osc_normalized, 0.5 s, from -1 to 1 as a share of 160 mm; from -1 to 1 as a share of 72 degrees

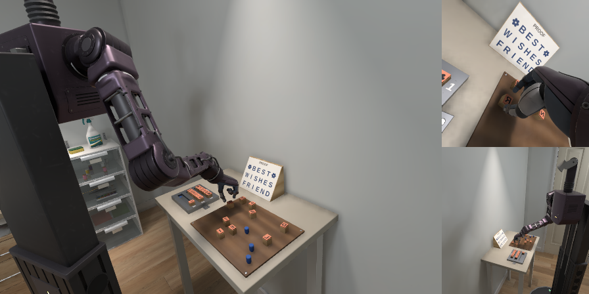R 323 -333 43, 0 0 -100, 80 -60 0, 17, tips 13 19 105, 12 60 106, 6 36 62, -8 34 55, -18 33 50. Base. Camera -355 -658 491, 85 42 -30, 41 -91 -11

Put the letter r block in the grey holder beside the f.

[0.004, -0.012, -0.022, 0.002, -0.001, -0.007, 0.59, 0.000, 0.000, 0.000, 0.000, 0.000, 0.000, 0.000, 0.000, 0.000, 0.000, 0.000, 0.000, 0.000, 0.000, 0.000, 0.000, 0.000, 0.000]
